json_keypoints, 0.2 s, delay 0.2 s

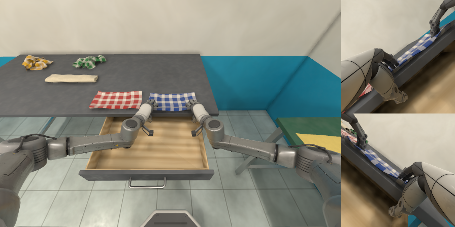R 674 -116 786, 56 18 -81, 77 25 59, 81, tips 11 4 134, 24 101 135, 6 101 135, -11 98 131. L 673 101 787, 54 -17 -82, -78 25 -57, 79, tips 11 -6 134, 25 -101 135, 7 -102 135, -11 -98 131. Base. Head 0 48. Camera 134 0 1387, 67 0 -75, 0 -100 0
{"right": {"points": [607.1, -137.9, 883.8, 635.2, -128.8, 757.0, 712.6, -103.3, 815.9], "thumb": [11.0, 4.2, 133.7], "index": [24.3, 101.1, 135.1], "middle": [6.5, 100.9, 135.0], "ring": [-11.1, 98.3, 131.5]}, "left": {"points": [607.3, 121.7, 885.7, 633.9, 113.2, 758.9, 711.4, 88.9, 815.4], "thumb": [11.2, -5.9, 134.2], "index": [24.9, -100.6, 135.1], "middle": [6.6, -101.6, 135.4], "ring": [-11.3, -97.8, 131.0]}, "base": [0.0, 0.0, 0.000], "head": [0.001, 0.837]}

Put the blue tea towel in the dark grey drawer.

{"right": {"points": [595.4, -136.9, 879.5, 636.0, -124.0, 759.3, 699.3, -103.1, 813.8], "thumb": [12.3, 10.1, 133.6], "index": [25.3, 91.2, 134.9], "middle": [6.4, 92.6, 135.0], "ring": [-11.1, 91.3, 131.5]}, "left": {"points": [596.2, 121.2, 881.1, 633.9, 109.6, 759.4, 700.3, 88.7, 814.2], "thumb": [11.5, -9.3, 134.4], "index": [24.9, -92.3, 135.3], "middle": [6.6, -94.0, 135.4], "ring": [-11.3, -92.6, 131.0]}, "head": [-0.001, 0.837]}
